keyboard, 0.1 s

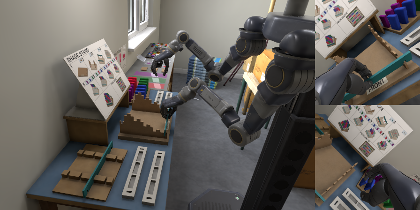R 35 401 1135, 0 100 0, -100 0 -8, 30, tips 15 24 124, 24 69 125, 6 69 125, -10 40 66, -21 39 60. L 82 567 934, -8 100 0, 99 8 -15, 0, tips 15 -40 124, 25 -55 125, 6 -54 125, -9 -40 62, -19 -35 60. Base. Camera 644, 2 47 88, 100 -5 0

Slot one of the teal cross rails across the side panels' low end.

L> f1 s1
